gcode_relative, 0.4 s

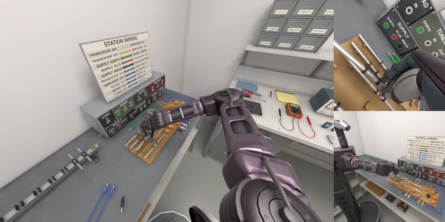R 510 -129 941, 10 -15 -98, 83 55 0, 4, tips 12 31 105, 21 46 106, 6 48 105, -8 33 51, -18 33 46. Base. Head -28 42. Camera 124 -43 1455, 65 -35 -67, -47 -88 0

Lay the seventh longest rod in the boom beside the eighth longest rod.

G91 G1 X34.9 Y71.7 Z35.4 A0.4 B0.3 C25.9 S0.0
M100 (ring) 0.0 1.0 -0.6
